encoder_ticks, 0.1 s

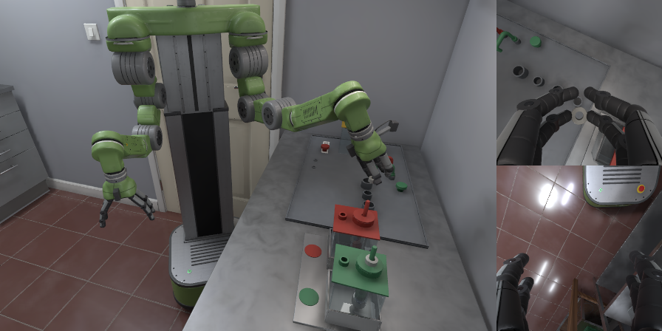R joints 13 -39 70 87 107 163 3, 373 -266 829, 0 0 -100, 0 100 0, 126, tips 18 -74 147, 18 74 147, -18 74 147, -18 -74 147. L joints 17 15 74 32 100 136 -84, 563 465 1002, 3 50 -87, 100 -8 -1, 6, tips 19 13 145, 18 -9 144, -18 -17 146, -18 18 147. Torso joints 641. Base. Camera 1165 -37 1454, -84 18 -52, 21 98 -1
2199,1609,2841,3035,3261,3903,2086,126,18,-74,147,18,74,147,-18,74,147,-18,-74,147,2238,2219,2888,2410,3184,3594,1089,6,19,13,145,18,-9,144,-18,-17,146,-18,18,147,641,0,0,2048

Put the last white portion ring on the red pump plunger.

2200,1609,2842,3034,3261,3904,2085,126,18,-74,147,18,74,147,-18,74,147,-18,-74,147,2181,2432,2733,2307,3149,3609,1191,0,19,6,142,18,0,140,-18,1,139,-18,0,140,641,0,0,2048
